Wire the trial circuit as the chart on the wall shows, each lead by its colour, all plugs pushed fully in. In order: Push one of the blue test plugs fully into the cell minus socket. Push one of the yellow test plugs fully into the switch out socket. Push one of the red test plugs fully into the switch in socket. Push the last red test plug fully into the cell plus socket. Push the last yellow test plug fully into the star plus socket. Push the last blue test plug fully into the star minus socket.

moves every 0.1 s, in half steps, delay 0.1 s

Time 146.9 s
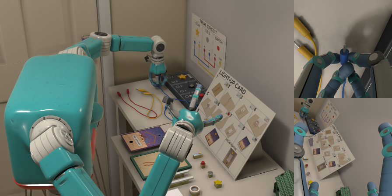C530 R534687550530512595594511469126t500427623i572500623m500572623r428500623e481738475 L510786777501600505515495599000t500518622i513500624m500510606r491500622e447717742

L492504514
L488508520504504500500
L487510523
L487510523504504500500
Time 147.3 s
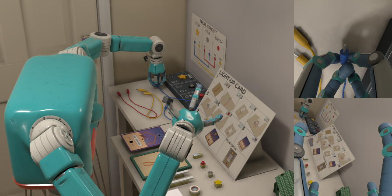C530 R534687550530512595594511469126t500427623i572500623m500572623r428500623e481738475 L508788781501600507517493598000t500518622i513500624m500510606r491500622e446717742

L489510517
L492510514
L494510510
L497510506
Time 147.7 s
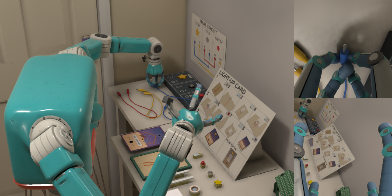C530 R534687550530512595594511469126t500427623i572500623m500572623r428500623e481738475 L506790784501600508518492598000t500518622i513500625m500510606r491500622e447719741

L497506506
L497504504t500503501
Lt500504502
Lt500505502
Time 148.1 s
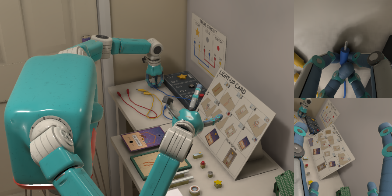C530 R534687550530512595594511469126t500427623i572500623m500572623r428500623e481738475 L506792785501600508518492598000t500520623i514500625m500510606r491500622e448720741

hold
Lt500501500
Lt500497499
hold
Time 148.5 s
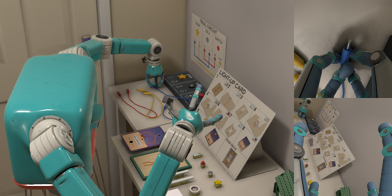C530 R534687550530512595594511469126t500427623i572500623m500572623r428500623e481738475 L506792785501600508518492598000t500522624i513500624m500510606r492500622e448720741

hold
hold
hold
hold
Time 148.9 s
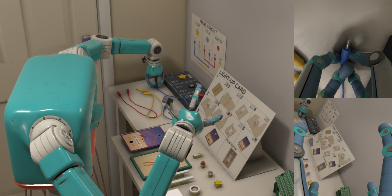C530 R534687550530512595594511469126t500427623i572500623m500572623r428500623e481738475 L506792785501600508518492598000t500521624i513500624m500510606r492500622e448720741

Lt500503500i503500500m500505492r492500500
Lt500504500i504500500m500508489
Lt500505499i505500500m500507489r492500499
Lt500501500i506500501m500504491r493500500
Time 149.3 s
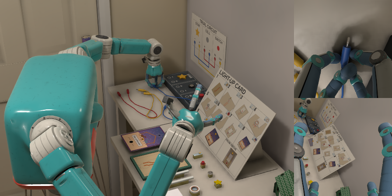C530 R534687550530512595594511469126t500427623i572500623m500572623r428500623e481738475 L506792785501600508518492598000t500525623i515500624m500517597r485500621e448720741

Lt500499500i505500502m500502493r497500500
Lt500497500i503500502m500501493r500500501
Lt500498500i499500502m500500494r501500500
Li496500501m500500494
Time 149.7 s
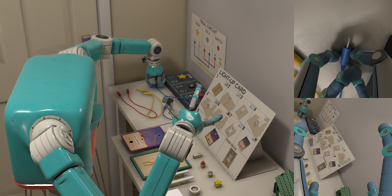C530 R534687550530512595594511469126t500427623i572500623m500572623r428500623e481738475 L506792785501600508518492598000t500523623i516500625m500518588r483500621e448720741

Li495500501m500499494r501500500
Li494500500m500499494
Li495500498m500499495
Li497500497
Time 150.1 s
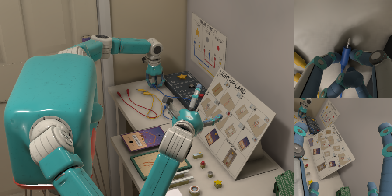C530 R534687550530512595594511469126t500427623i572500623m500572623r428500623e481738475 L506791785501600508518492598000t500523623i512500625m500518580r483500621e447720741

Li504500499
Li508500500
Li508500500
L498496501i509500501
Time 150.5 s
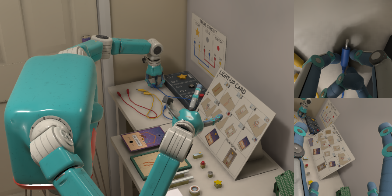C530 R534687550530512595594511469126t500427623i572500623m500572623r428500623e481738475 L506792785501600508518492598000t500523623i516500624m500517579r483500621e448720741

L498494501i502500501
L498492501i498500501
L500488500t500499500i496500500r500500501
L500484500i497500499
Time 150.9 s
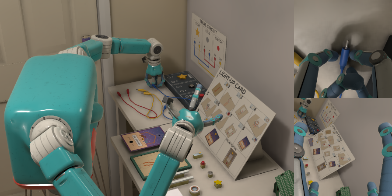C530 R534687550530512595594511469126t500427623i572500623m500572623r428500623e481738475 L506791785501600508518492598000t500523623i517500625m500517579r483500622e447719741

L500482500i499500499r500500501
L498484501r500500501
L498488501
hold
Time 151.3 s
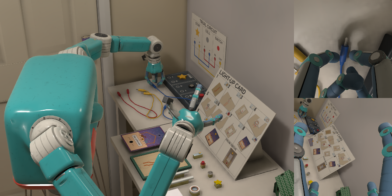C530 R534687550530512595594511469126t500427623i572500623m500572623r428500623e481738475 L506788785501600508518492598000t500522623i516500624m500517579r483500623e447718742

L499496498
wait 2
L499492498502500499500
L500484496504502498500
L501474481510502497500
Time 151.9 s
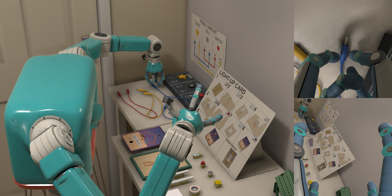C530 R534687550530512595594511469126t500427623i572500623m500572623r428500623e481738475 L506787785502600509518491598000t500522623i516500624m500517579r483500623e445716742

L503470464516502496500
L506470440523502497500
L511472419528502494500
L514478404532504492500
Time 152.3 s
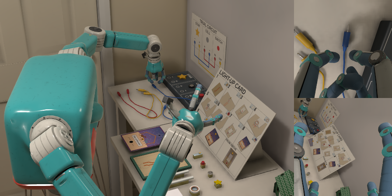C530 R534687550530512595594511469126t500427623i572500623m500572623r428500623e481738475 L508781776505597523520477595000t500522623i516500624m500517579r483500623e437708745

L515488398530504493500
L517498397530502493500
L516508400528502494500
L515518406527504495500
